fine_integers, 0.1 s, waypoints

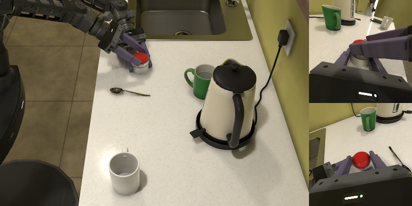R 580 197 64, 80 -16 -58, -20 -98 0, 61. L 582 196 19, 32 -88 -34, -94 -34 0, 61. Camera 620 -889 925, 1 70 -71, 100 -1 0
58050,19692,6379,26996,-2686,14019,6073,58206,19551,1935,17529,-12306,12322,6065

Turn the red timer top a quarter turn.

58089,19745,6275,27024,-2534,13980,7572,58254,19517,1946,17547,-12363,12198,8465
